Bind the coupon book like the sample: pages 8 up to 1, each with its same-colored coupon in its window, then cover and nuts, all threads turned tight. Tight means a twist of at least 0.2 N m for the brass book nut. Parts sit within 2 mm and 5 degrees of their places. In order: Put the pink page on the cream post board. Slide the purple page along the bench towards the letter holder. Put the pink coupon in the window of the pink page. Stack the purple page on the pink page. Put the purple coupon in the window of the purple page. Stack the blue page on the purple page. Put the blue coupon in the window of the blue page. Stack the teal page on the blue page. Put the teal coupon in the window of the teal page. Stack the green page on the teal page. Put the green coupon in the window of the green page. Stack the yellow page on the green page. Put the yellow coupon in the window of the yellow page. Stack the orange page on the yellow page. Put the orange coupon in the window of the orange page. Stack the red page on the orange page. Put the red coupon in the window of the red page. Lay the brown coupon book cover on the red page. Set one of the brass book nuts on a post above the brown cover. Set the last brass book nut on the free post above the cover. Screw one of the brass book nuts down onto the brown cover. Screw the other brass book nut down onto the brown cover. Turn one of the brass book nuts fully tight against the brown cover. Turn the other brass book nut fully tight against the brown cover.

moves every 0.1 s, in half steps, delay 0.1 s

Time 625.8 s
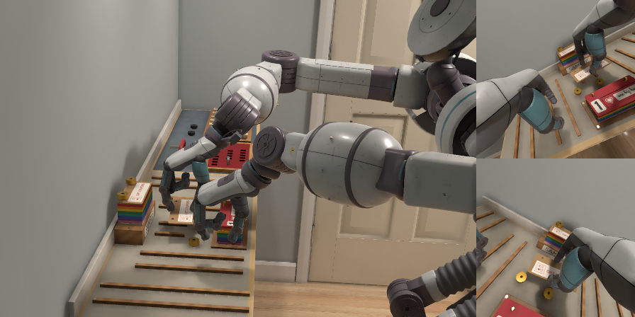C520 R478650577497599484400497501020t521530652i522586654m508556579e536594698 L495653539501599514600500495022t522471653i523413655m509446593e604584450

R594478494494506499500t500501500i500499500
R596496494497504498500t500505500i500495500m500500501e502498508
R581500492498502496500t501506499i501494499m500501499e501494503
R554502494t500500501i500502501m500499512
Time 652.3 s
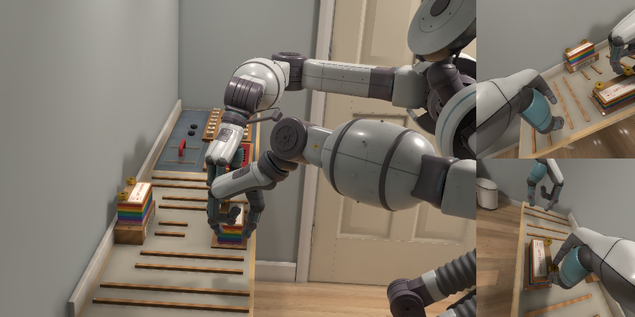C520 R498649587502600497447498415008t522537653i524577655m509555579e545601721 L502645528500599514600500495021t522471653i522413655m508446593e618588445

R500504500
R500504500500502500500
R500504500500508500500
R500502500500520500500t502510498
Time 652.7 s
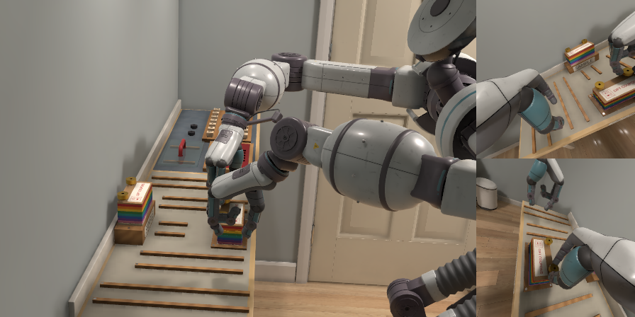C520 R498650587502600497446498416008t522537653i524577655m509555579e545601721 L502645528500599514600500495021t522471653i522413655m508446593e618588445

R502500501500530500500
R502500501500536500500e497486494
R500500500500538500500
R500500500502538501500
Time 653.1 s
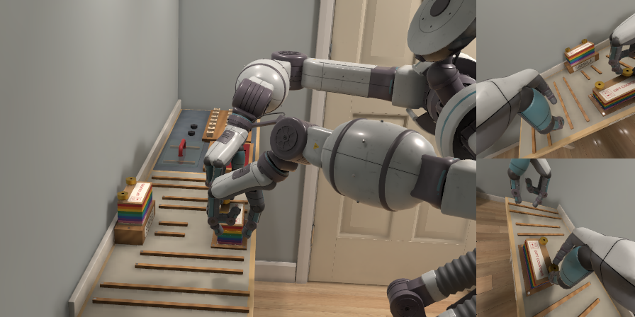C520 R498650587502600496428498431008t522538653i524577655m509555579e545600721 L502645528500599514600500495021t522471653i522413655m508446593e618588445

R502500501502536501500
R501500498501522503500
R500500500
R500500500500502500500
